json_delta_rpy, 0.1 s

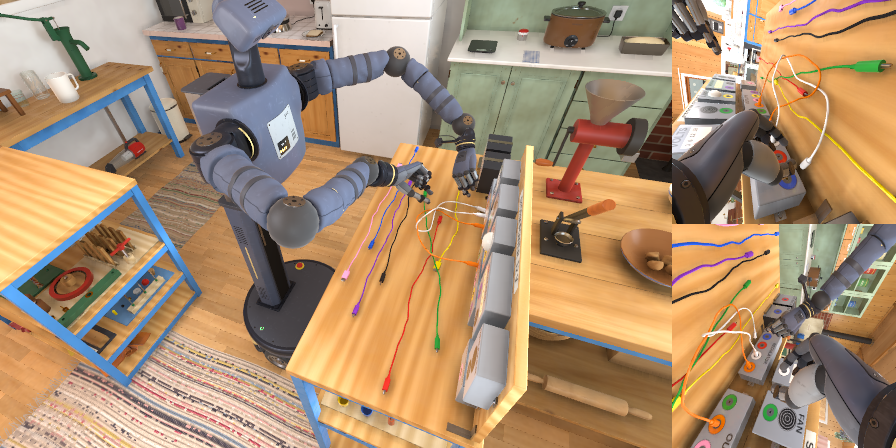R 543 22 1053, 82 0 -58, 0 100 0, 12, tips 15 27 124, 15 66 125, 6 43 74, -10 40 66, -21 39 59. L 654 239 930, 55 -16 -82, 24 97 -3, 13, tips 15 -28 124, 15 -66 125, 6 -44 74, -10 -40 66, -22 -39 60. Base. Camera 633 -747 1691, -32 64 -70, 92 39 -7

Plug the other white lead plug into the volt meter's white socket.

{"left": {"position": {"x": -7.5, "y": 0.1, "z": 1.7}}}
